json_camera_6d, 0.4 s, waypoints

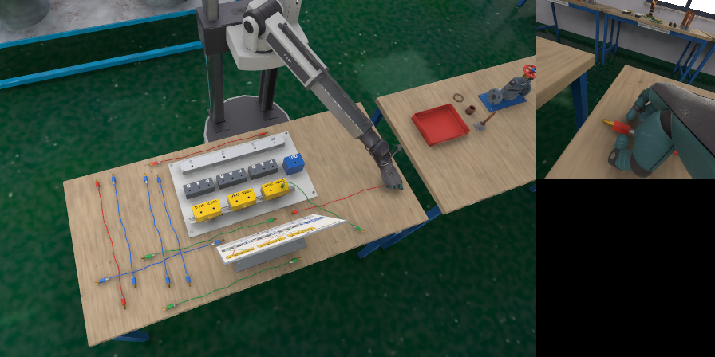R 610 18 1693, 34 30 89, 33 85 -41, 9, tips 18 28 104, 18 68 105, 6 36 87, -8 32 78, -18 32 70. Base. Camera 2276, 9 -43 -90
{"arm": {"position": [0.610, 0.018, 1.693], "rotation": [0.877, -0.440, -0.192, 0.334, 0.847, -0.414], "gripper": 0.009, "thumb": [0.018, 0.028, 0.104], "index": [0.018, 0.068, 0.105], "middle": [0.006, 0.036, 0.087], "ring": [-0.008, 0.032, 0.078], "little": [-0.018, 0.032, 0.070]}, "base": [0.000, 0.000, 0.000]}

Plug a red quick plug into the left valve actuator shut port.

{"arm": {"position": [0.610, 0.021, 1.700], "rotation": [0.876, -0.443, -0.190, 0.338, 0.846, -0.413], "gripper": 0.008, "thumb": [0.018, 0.029, 0.104], "index": [0.018, 0.067, 0.105], "middle": [0.006, 0.036, 0.086], "ring": [-0.008, 0.032, 0.078], "little": [-0.018, 0.033, 0.071]}, "base": [0.000, 0.000, 0.000]}
